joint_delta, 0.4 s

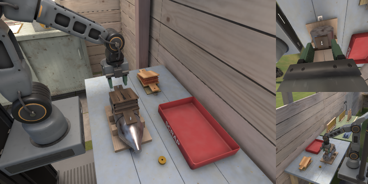R joints -9 -4 127 0 57 98, 375 49 169, 1 1 -100, 100 0 1, 52. Torso joints 429. Camera 290 -488 564, 24 73 -64, 95 -32 -1

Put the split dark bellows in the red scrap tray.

R499525521495456503460
